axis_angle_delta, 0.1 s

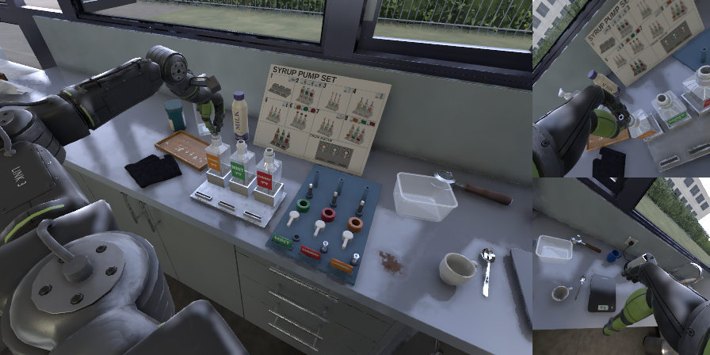R 584 -108 372, 0 0 -100, 100 0 0, 96, tips 15 -12 123, 21 106 124, 4 106 125, -13 107 122, -28 104 102. L 400 644 203, -1 1 -100, -94 -35 1, 0, tips 15 -40 124, 24 -53 125, 5 -57 125, -10 -42 56, -22 -41 51. Base. Head 48 41. Camera 78 66 579, 50 56 -66, 74 -67 0

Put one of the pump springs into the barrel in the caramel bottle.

right position: 0.1 0.0 -0.1
left position: 0.0 -0.1 -0.4; rotation: 0.28 -0.96 0.00 2.8; thumb: -0.1 -1.1 -0.4; index: -0.1 0.4 -0.2; middle: 0.0 0.8 -0.4; ring: 0.0 0.0 0.0; little: 0.1 0.1 0.1
base: 0.0 0.0 0.0
